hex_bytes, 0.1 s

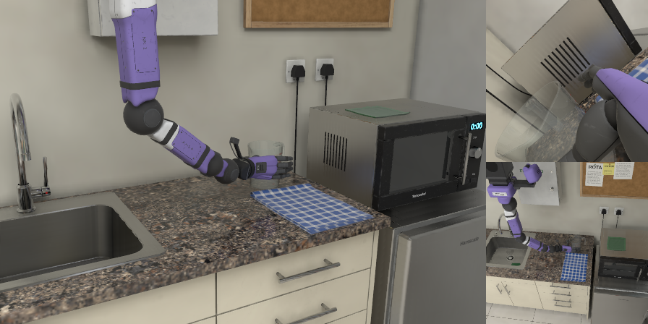R 80 447 1568, 6 16 99, 100 1 -6, 93, tips 14 -34 107, 21 128 101, 4 130 105, -12 130 102, -31 122 79. Base. Camera 1451, 0 28 96, 100 -1 0

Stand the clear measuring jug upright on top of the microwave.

8027FA8838008008000007F583F82F7F37E481C8007F180F800800800800800800800800800
